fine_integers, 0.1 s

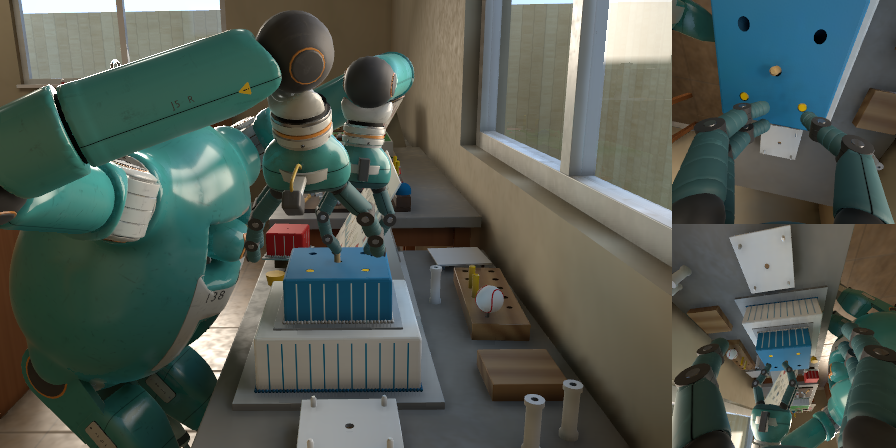R 412 -306 271, -7 42 -91, -98 -18 0, 126, tips 0 -72 145, 12 71 147, -12 71 147. L 403 -104 214, -11 -5 -99, 93 36 -12, 34, tips 0 27 147, 12 -24 147, -12 -23 147. Base. Camera 623 -939 474, -27 93 -26, 96 28 -2
41235,-30576,27142,-21691,18059,4785,12602,0,-7223,14538,1152,7085,14693,-1151,7094,14701,40272,-10401,21416,-17367,-25351,1527,3388,0,2748,14670,1152,-2381,14658,-1152,-2317,14677,0,0,0

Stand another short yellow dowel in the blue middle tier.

41243,-30546,27124,-21699,18075,4771,12610,0,-7224,14569,1151,7107,14684,-1151,7122,14695,41569,-7631,23868,-17383,-25366,1466,3060,0,2502,14602,1152,-2360,14669,-1152,-2291,14668,-4,1,1
